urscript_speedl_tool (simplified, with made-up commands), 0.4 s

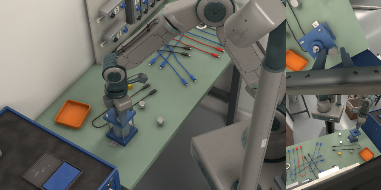R -129 1189 991, 0 100 0, 47 -1 -88, 34. Base. Camera 1336, -4 74 67, 100 5 0

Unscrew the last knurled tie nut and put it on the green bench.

speedl(in_tool([-0.001, -0.001, 0.000, 0.00, 0.00, 0.12]), a=5)
rq_move(176)
set_base([0.000, 0.000, 0.000])
